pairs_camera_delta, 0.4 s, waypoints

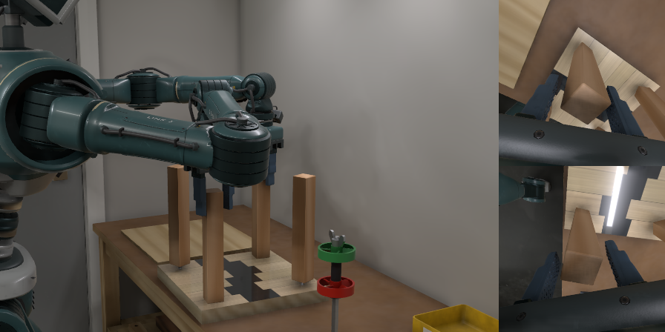R -66 76 1301, 0 98 19, 70 -14 70, 58. L 22 27 1564, 0 98 20, 71 14 -69, 58. Base. Camera 549, 0 -98 -20

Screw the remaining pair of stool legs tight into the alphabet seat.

R: position x=+27 y=-53 z=+4 rotation rx=-0.1 ry=+0.1 rz=+0.0 | L: position x=-26 y=-50 z=-23 rotation rx=+0.0 ry=+0.3 rz=+0.1 | base forward=+0 left=+0 turn_left=+0.0
